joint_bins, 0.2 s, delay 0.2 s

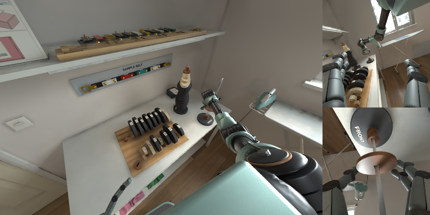R joints 29 40 57 3 -72 -22, 543 -704 165, 15 -58 -80, 99 13 8, 80, tips 0 -49 145, 12 52 147, -12 43 146. L joints -50 6 138 -82 77 154, 196 17 308, 15 -99 5, -90 -16 -40, 126, tips 0 75 145, 12 -74 147, -12 -74 147. Torso joints 797. Base. Head -26 43. Camera 126 -38 784, 66 -32 -68, -44 -90 0

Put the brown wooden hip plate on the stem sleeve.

135 122 104 120 146 130 131 128 128 128 128 128 128 128 128 128 128 128 128 128 128 128 255 128 128 128 128 128 128 128 128 128 128 128 128 128 128 128
